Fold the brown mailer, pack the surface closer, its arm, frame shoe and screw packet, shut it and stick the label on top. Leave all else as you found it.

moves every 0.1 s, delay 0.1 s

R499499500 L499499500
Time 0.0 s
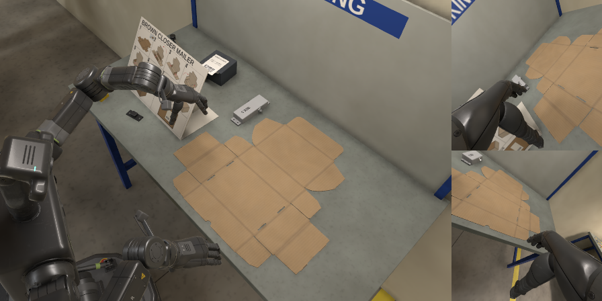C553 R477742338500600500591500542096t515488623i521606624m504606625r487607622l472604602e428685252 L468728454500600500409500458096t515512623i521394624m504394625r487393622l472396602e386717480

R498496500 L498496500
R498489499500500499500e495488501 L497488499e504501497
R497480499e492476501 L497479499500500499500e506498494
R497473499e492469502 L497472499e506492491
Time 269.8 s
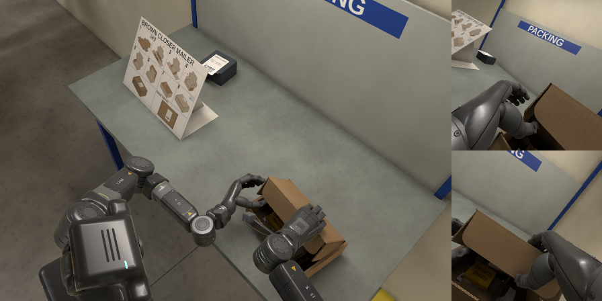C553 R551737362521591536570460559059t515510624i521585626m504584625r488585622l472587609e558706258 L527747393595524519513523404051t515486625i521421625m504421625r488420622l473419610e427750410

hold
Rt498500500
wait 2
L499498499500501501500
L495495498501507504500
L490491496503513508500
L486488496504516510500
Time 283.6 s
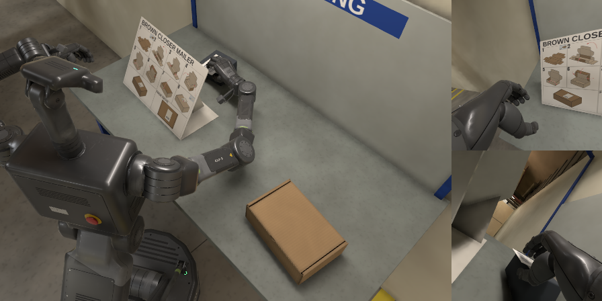C553 R485760545454562564464421550033t515523625i521571626m504571625r488572622l473574609e508746428 L368732521538592509482517403051t515486625i521421625m504421625r488420622l473419610e280705449

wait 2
Rt500507500i500494500m500496501r500495500l500495500
hold
Rt500507499i500494499m500495500r500495500l500495500
Rt500506500i500493500m500494500r500495500l500495500
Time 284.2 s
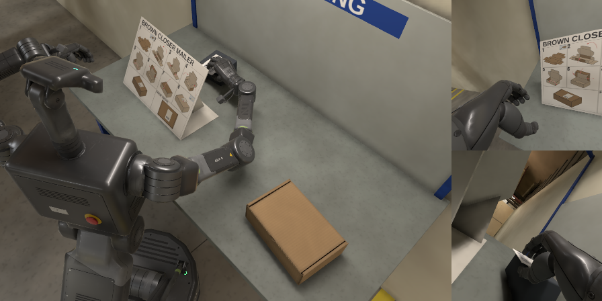C553 R485760545454562564464421550022t515529625i521565626m504567626r488567622l472569609e508746428 L368732521538592509482517403051t515486625i521421625m504421625r488420622l473419610e280705449

Rt500505500m500494500r500495500l500495500
Rt500504500i500495500m500494500r500495500l500495500
Rt500505500i500494500m500494500r500495500l500495500
Rt500505500i500494500m500494500r500495500l500495500
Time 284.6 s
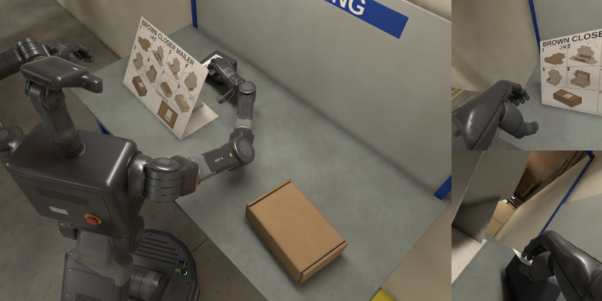C553 R485760545454562564464421550010t515534625i521559626m504560626r488561622l472563609e508746428 L368732521538592509482517403051t515486625i521421625m504421625r488420622l473419610e280705449

Rt500505500i500494500m500494500r500495500l500495500
Rt500506499i500494499m500494499r500495500l500495500
Ri500498499m500498499r500494500l500495500
Rt502515494i499491496m501494497r500492500l500492500
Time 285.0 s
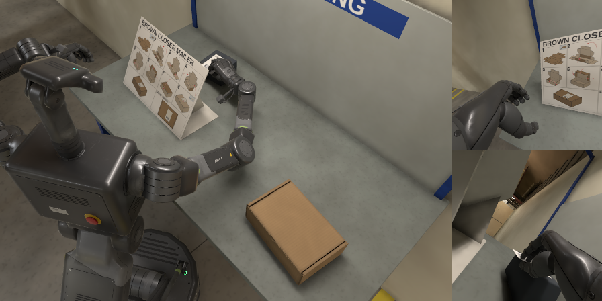C553 R485759545454562564464421550000t515539625i521554626m503556626r488555622l472557609e508746428 L368732521538592509482517403051t515486625i521421625m504421625r488420622l473419610e280705449

Rt504529485i499483492m501490494
Rt506538476i498477488m501486492r501493497
Rt505535478r501491496
R501500497500500500500t505533480m502485492
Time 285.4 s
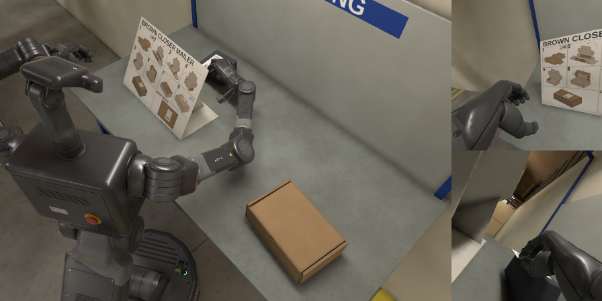C553 R485759545454562564464421550000t515545622i523553625m502556626r488550622l472551609e507746428 L368732521538592509482517403051t515486625i521421625m504421625r488420622l473419610e280705449

R501495497i496477488m503484492r501495497
R502489498r502494497
R502483498
R501480498m495484492r500499500
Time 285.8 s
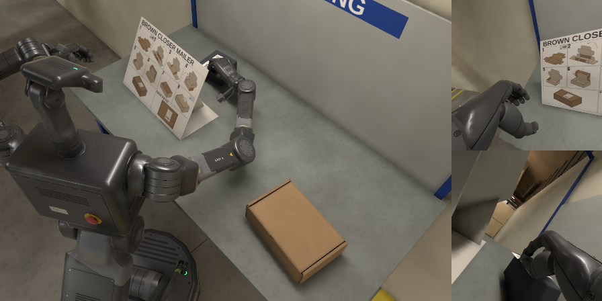C553 R485756545454562564464421550000t514545622i521552625m510555625r488547620l472551609e509745427 L368732521538592509482517403051t515486625i521421625m504421625r488420622l473419610e280705449

R500470498
R502459497e515481498
R507454491t508532481m495484491r501497499e521478492
R512456483e523480486
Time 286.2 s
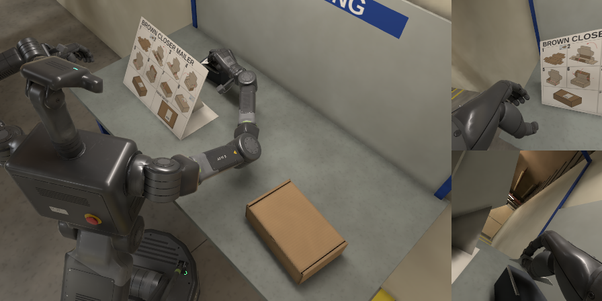C553 R486741543454562564464421550000t514545622i521552625m510555626r488548621l472551609e515738426 L368732521538592509482517403051t515486625i521421625m504421625r488420622l473419610e280705449

R518463474m496483490e525484478
R522469468e525487473
R525475465e523490471
R523477467t509529483i498478488m502487493e520490472
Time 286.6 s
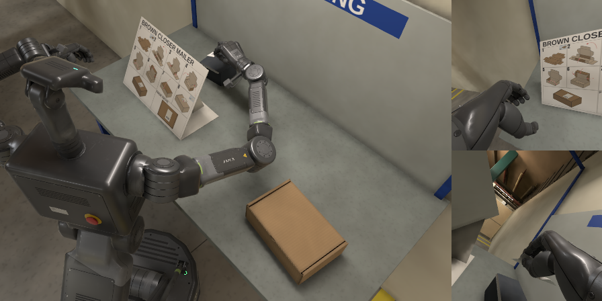C553 R494728532455562564464421550000t514545622i521553625m501554625r489545620l472551609e525732415 L368732521538592509482517403051t515486625i521421625m504421625r488420622l473419610e280705448

R515485479t507523488i498480490m504490495r499502501
Rt507522489
Rt506521490i498481491
R499499500m501488494
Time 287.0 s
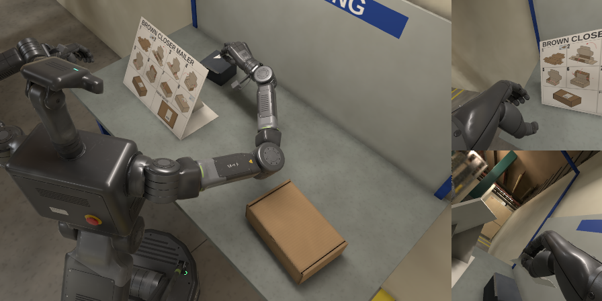C553 R498725526454562564464421550000t516545622i522553625m504555626r488546620l472551609e528731410 L368732521538592509482517403051t515486625i521421625m504421625r488420622l473419610e280705449

Rm500488493
Rt506523488i499480490 B498498496
Rt506524488i499479490 B490492484
Rm502489494 B480484467
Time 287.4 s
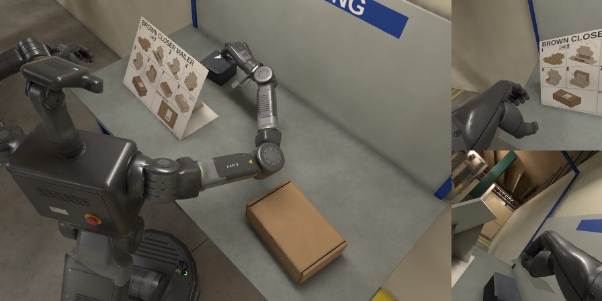C553 R501725524456562565465422551000t515545622i520554625m502554625r488546620l472551609e530731406 L371733520539592508480517403051t515486625i521421625m504421625r488420622l473419610e282705449

Rt506525487i499478489 B470477451
B463471441
Rm501488493r501500500 B459468435
Rt506526486m501487493 B459469435
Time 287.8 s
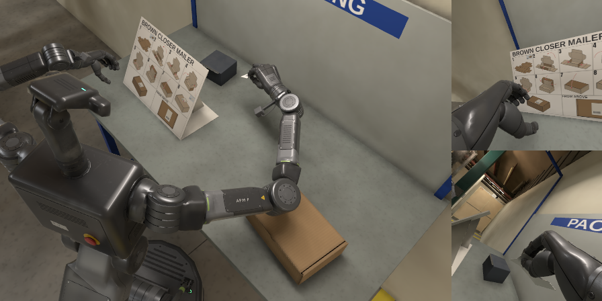C553 R531724485467561572474421556000t516545622i522553626m504554625r488546620l472551609e539731365 L403731504539592502464517408051t515486625i521421625m504421625r488420622l473419610e302705450

Rt506527486i498477488r500499500 B462472439
Rt505527485m500486492 B469476448
Rt505528484i498476487 B477482461
B486489477
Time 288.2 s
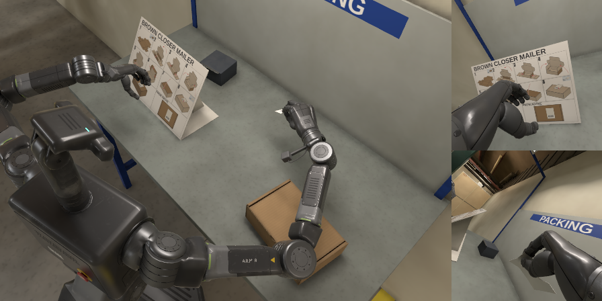C553 R552724447479561576483421559000t515545622i520553626m505554625r488545620l472551609e540731328 L428732486539592496450517415051t515486625i521421625m504421625r488420622l473419610e321705449

Rt506529483i499475486r500502501 B494494490
Rt507530483i498474486 B495491486
Rt507530482 B490482471
Rr500499499 B483471454
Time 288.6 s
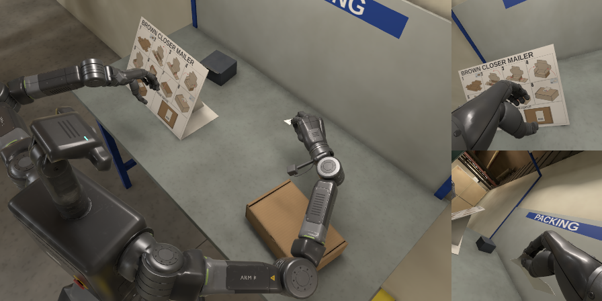C553 R558725437483562576486422561000t516545622i521553625m504554625r488547621l472551609e541731316 L437733482539592492445516418051t515486625i521421625m504421625r488420622l473419610e329705449

B477463442
B474459434
B473458432
B474460436
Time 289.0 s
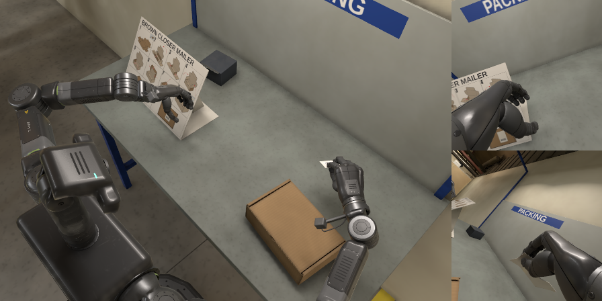C553 R581725385498561579499421561000t516545622i522553626m504554625r488546620l472551609e540731273 L470731453537592487431517430051t515486625i521421625m504421625r488420622l473419610e357705444

B477464442
Rt506530483i497474485m501485491 B482472454
B488481468
B495490484
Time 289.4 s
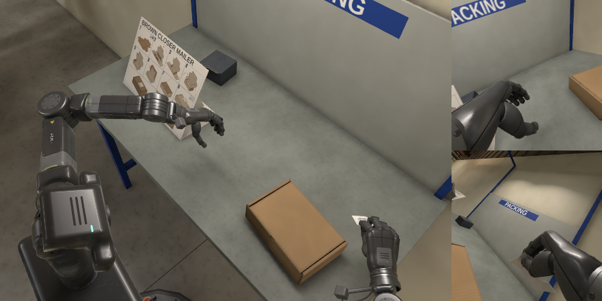C553 R590724347509561578507421561000t515545622i521553625m501553625r488545620l472551609e534731242 L491732430534592481421517441051t515486625i521421625m504421625r488420622l473419610e377705437

Rm504488493
hold
hold
hold
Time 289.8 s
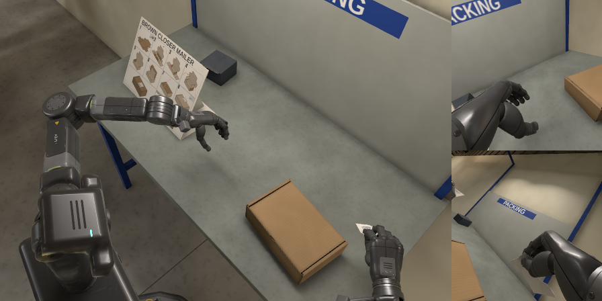C553 R591725347510562578508421561000t516545622i521553625m502554625r488545620l472551609e534731241 L491732431534592481421517441051t515486625i521421625m504421625r488420622l473419610e378705437

hold
Rt505529483i498473485m503487492
hold
hold
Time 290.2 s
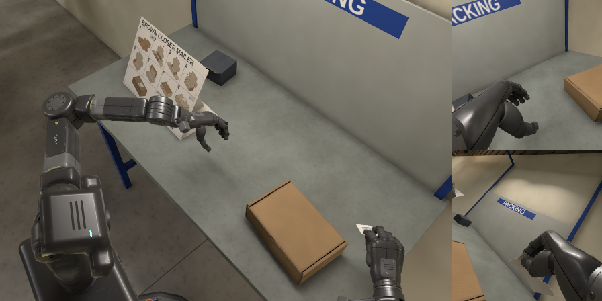C553 R591725346510562578508421561000t516545622i521553625m506554625r488545620l472551609e534731240 L492732430534592481421517441051t515486625i521421625m504421625r488420622l473419610e378705437

Rm499485491
hold
R494499501500499500500 L503499497501502501500
R483502507500495500500m502487492 L511501493504509503500
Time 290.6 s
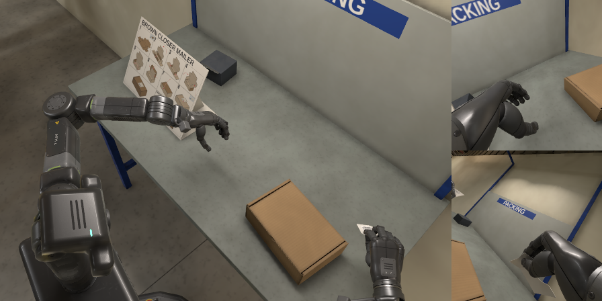C553 R590725347510562578507421561000t515545622i520553625m501553625r488545620l472551609e534731240 L492732430534592481420517442051t515486625i521421625m504421625r488420622l473419610e379705437

R474504513500492500500 L519503490506514504500
R470505517500491500500 L523504489507516505500
R470504516500491500500 L523504489507516506500
R469504516500490500500 L522504489507516506500
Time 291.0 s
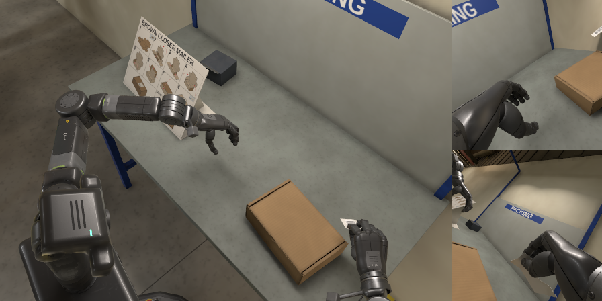C553 R579727353500562579500421562000t515545622i520553625m501553624r488545620l472551609e534734242 L501734426523596483409515462051t515486625i521421625m504421625r488420622l473419610e390705439

R468504516501490500500e500504507 L522504488507517505500
R469504515500491500500t505529484i498472484r500501501 L522503488507517505500
R469504516500491500500 L522503488507516505500
R469504516500491500500 L522504489507516505500
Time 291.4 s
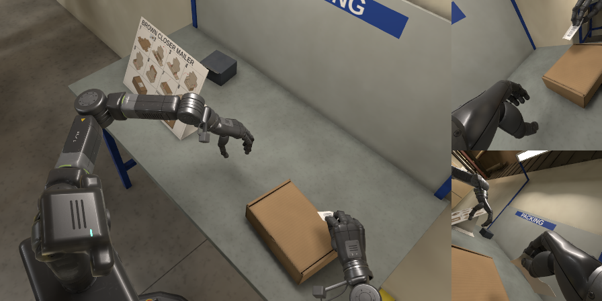C553 R566729360490562578492421561000t515545622i521553625m501553625r488546620l472551609e534735246 L510736421512599489401510486051t515486625i521421625m504421625r488420622l473419610e404705439

R469505516500490500500 L523504489507516505500
R469504516500490500500r500502501 L523504488507516505500
R469505516500491500500 L523504487507517505500e534494493
R469505516500491500500e501504514 L522504488507517506500e535494491
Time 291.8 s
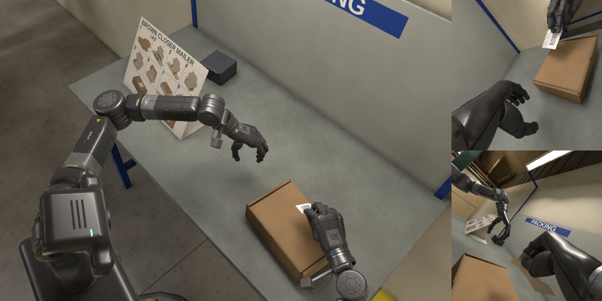C553 R553731367479562576484421559000t515545622i521553625m501553625r488546621l472551609e534738251 L519739417502600497401502511051t515486625i521421625m504421625r488420622l473419610e418703437

R473503514500492500500 L522503488507516506500
R484500508 L522503488507516505500
Rt504528484m504487492r500500499 L522505488507516505500
L522504488507516505500
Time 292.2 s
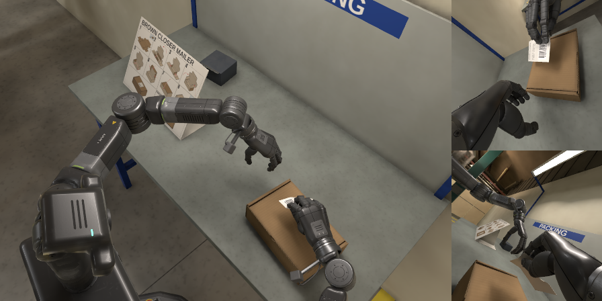C553 R546733371474562574480421558000t515545622i521553625m502554625r488546621l472551609e534739254 L528741413494600507406492533051t515486625i521421625m504421625r488420622l473419610e433702431

L519503489506514504500
L510501494504508502500
hold
hold
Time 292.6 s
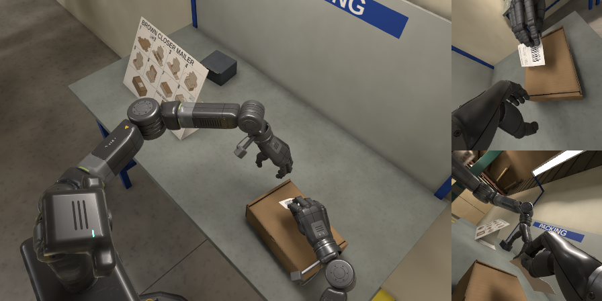C553 R546733371474562574480421558000t516545622i521553625m505554625r488546620l472551609e534739254 L533742410491599514412486545051t515486625i521421625m504421625r488420622l473419610e441702427

hold
Rt504528485i497472483m500485491
hold
hold
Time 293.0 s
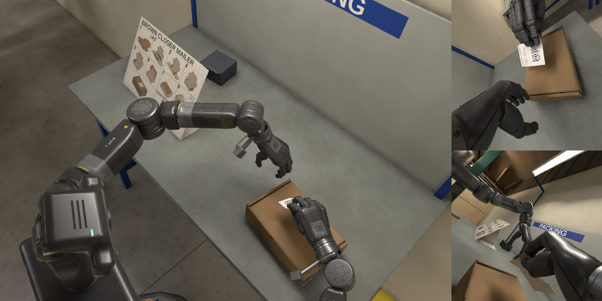C553 R546733371474562574480421558000t516545622i521553625m505554625r488546620l472551609e534739254 L533742410492599514412486544051t515486625i521421625m504421625r488420622l473419610e441702427

L498500500
hold
hold
hold
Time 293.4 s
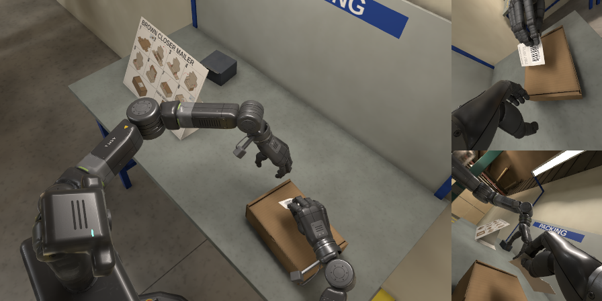C553 R546733371474562574480421558000t516544622i521553625m505554625r488546620l472551609e534739254 L533742411492599514411486544051t515486625i521421625m504421625r488420622l473419610e441702427

R499504498500495500500
R499509497500490500500
R499512497500487500500 L499499500
R499512497500487500500
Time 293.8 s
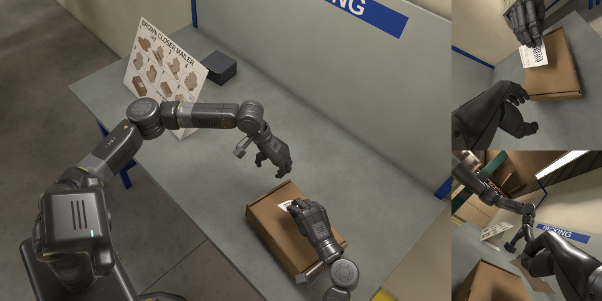C553 R546736370466562571473421556000t516544622i521553625m505554625r488546620l472551609e534740258 L533742411492599514411486544051t515486625i521421625m504421625r488420622l473419610e441702427

R500511496500488500500
R500511496500489500500 L500499498
R500511494500493500500 L507501487
R500512491 L515503475
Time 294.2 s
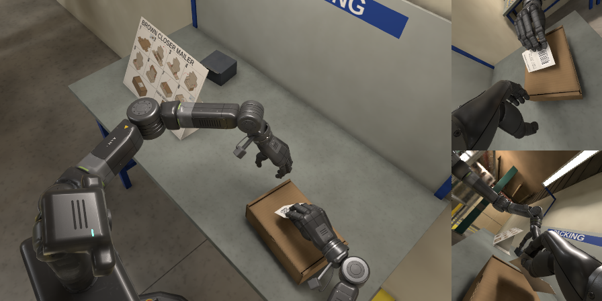C553 R545741368455561565466421551000t516544622i521553625m505554625r488546620l472551609e534741265 L534742409492599514411486544051t515486625i521421625m504421625r488420622l473419610e442702426

R502514489 L519505469e522499485
R502513488 L519505468e521498484
R501513489 L519505469
R501511490 L519505469
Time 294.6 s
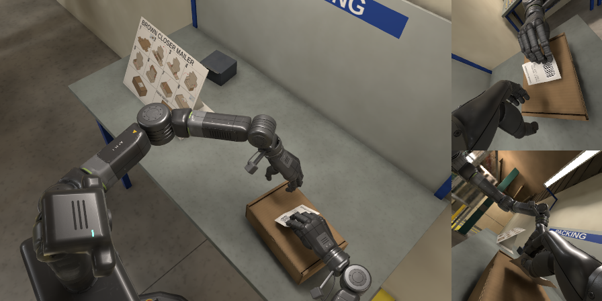C553 R546747363455561565465421551000t516544622i521553625m505554625r488546620l472551609e532743262 L543745396492599514412486545051t515486625i521421625m504421625r488420622l473419610e451701420

R501512491e499502495 L519505469
R501510492e500501495 L518504471
R500506494 L511502481
hold
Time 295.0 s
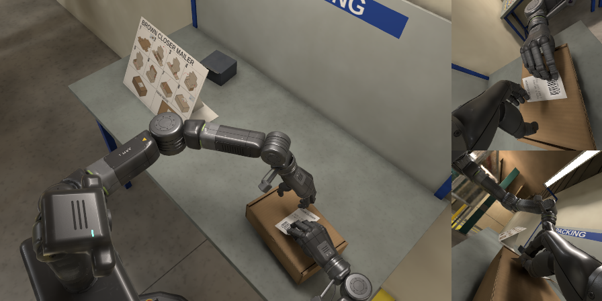C553 R547752360455561565466421551000t516544623i521553625m505554625r488546620l472551609e532744259 L550747385491599514412486544051t515486625i521421625m504421625r488420622l473419610e459702412

hold
Ri497471483r500500501
R498499501
hold
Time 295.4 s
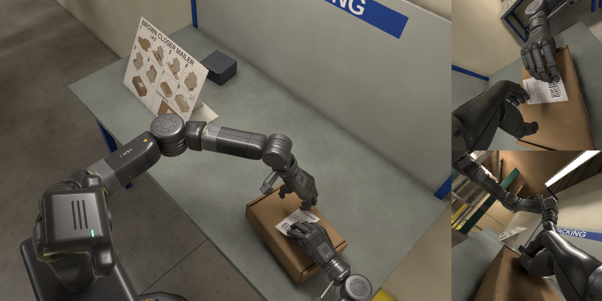C553 R547751360455561565465421551000t516544623i521553625m505554625r488546621l472551609e532744259 L550747385492599514411486544051t515486625i521421625m504421625r488420622l473419610e459702412

hold
R498499501 L499499500
hold
hold
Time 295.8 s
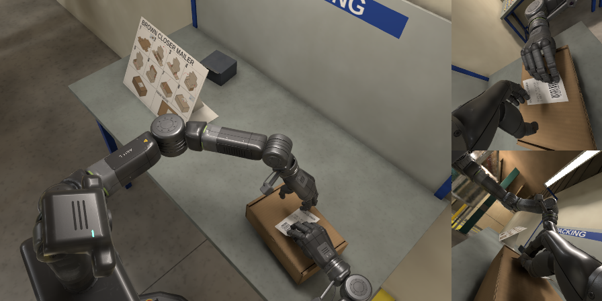C553 R547752360455561565466421551000t516544623i521553625m505554625r488546621l472551609e532744259 L550747385492599514411486544051t515486625i521421625m504421625r488420622l473419610e459702412

R498499500
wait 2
L500509497
L502519495
L501519496
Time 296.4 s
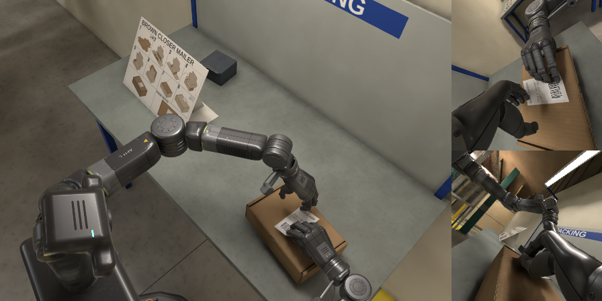C553 R547752360455561565465421551000t516544623i521553625m505554625r488546621l472551609e532745259 L550750384492599514412486544051t515486625i521421625m504421625r488420622l473419610e460704411

L500510499
L499504500
L498505500
Li499499501
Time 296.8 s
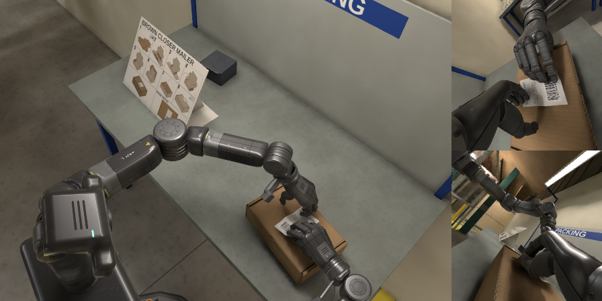C553 R547752360455561565465421551000t515544623i521553625m505554625r488546621l472551609e532745259 L551753383492599514411487544050t515486625i521422625m504421625r488420622l473419610e460706411

hold
Li500498501
Li500497501
L497505502
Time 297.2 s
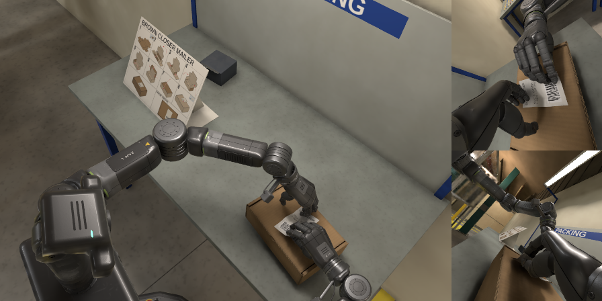C553 R547752360455561565466421551000t516544623i521553625m505554625r488546621l472551609e532745259 L551753383493599514411488545050t515486625i521423625m504421625r488420622l473419610e460706411

Rt502515494i498484493m500492496 Li500496501
R498497501t501500500i500499500m500499500
R498496502t500499500i501501500m500501500r500501500l500501500 Li500495501
R498496502t500499500i503501500m500502500r500502500l500502500 Li501495501
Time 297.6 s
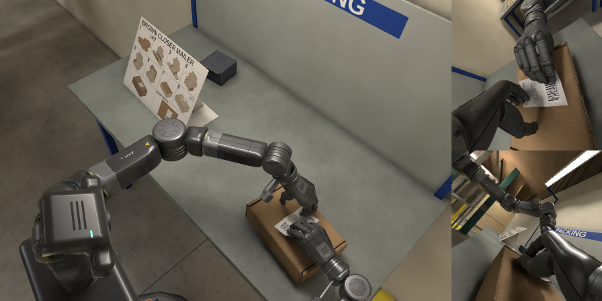C553 R547751360455561565465421551000t516543623i519554626m505554625r488546621l472551609e532744260 L551753383493599513411488545050t515486625i521422625m504421625r488420622l473419610e460706412

R498496502t500498499i501502499m500502499r500503500l500503500
Rt500498500i500503500m500502500r500504500l500504500
R498496501t500489501i500509500m500509500r500514500l500509500 Li500494500
R498496501t500484501i500511500m500510500r500520500l500513500 Li500494500
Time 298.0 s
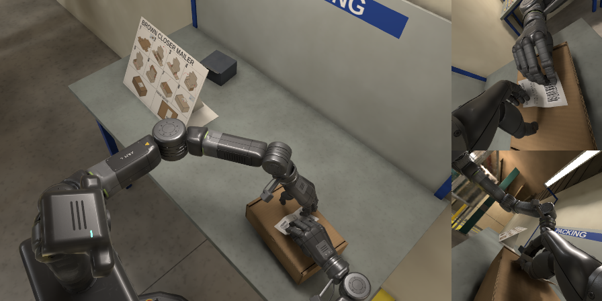C553 R546750361455561565465421551001t515540623i521556625m505557625r488550621l472554609e532744260 L551753383493599513411488545050t515486625i521422626m504421625r488420622l473419610e460706412

R498497499t500483501m499508500r500520501l500510500
R498498494t500487500m499503500r500510501l500508500
R498499490t500492500r500501501
R498499487t502497500r500497500l500503500 Li500494500
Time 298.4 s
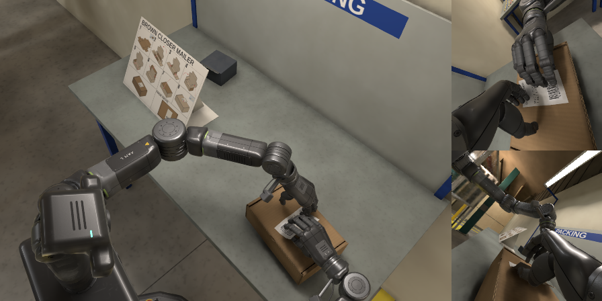C553 R546750360456561565465421551030t512522624i521566625m504566625r488570621l472567609e532744258 L551753383493599513411488545050t515486625i521421625m504421625r488420622l473419610e460706412

R496498478500499500500t504500500
R495496464t506503500e492506471
R501491456t503506500e492502467 L498505502501499502500
R511486458t500506500e497494473
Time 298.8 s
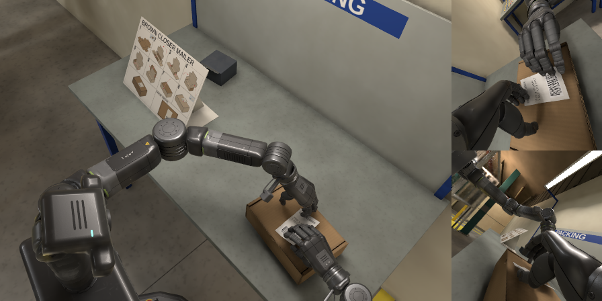C553 R545749349455561565465421550030t515521624i521566625m504566625r488567621l472569609e529746247 L551753383493599513411488545052t515486625i521419625m504421625r488420622l473419610e460706412

R520481462t500505500 L494505498i500497501
R523479464e501492488 L486505493i500498501e494497507
R522479464 L480505487
R521479463 L476505484
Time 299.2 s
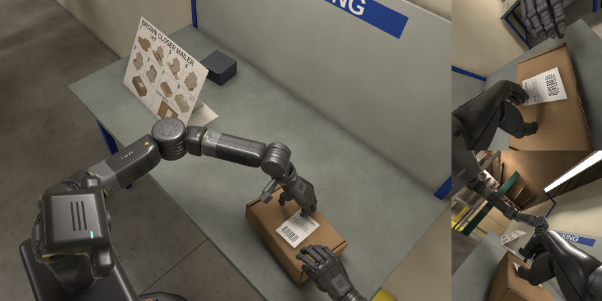C553 R553741333455561565465421550024t515527624i521566625m504566625r488567621l472569609e530742241 L549753381493599513411488544053t515486625i520416626m504421625r488420622l473419610e457705414

R521479462 L476505483i502502500
R522479462 L476504484i502503500
R517483471 L476504484i502504500
R508490486 L477503485i502504500
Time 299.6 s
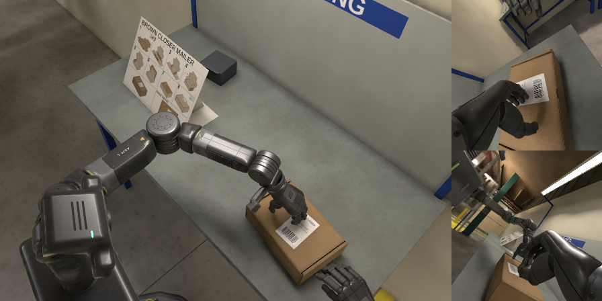C553 R562733317455561565465421550024t515527624i521566625m504566625r488567621l472569609e531736238 L540754375493599513411488544052t515486625i521418625m504421625r488420622l473419610e454705418

L484503484
L497502483i501503500
L507502481e516497485
L512502480e517497483
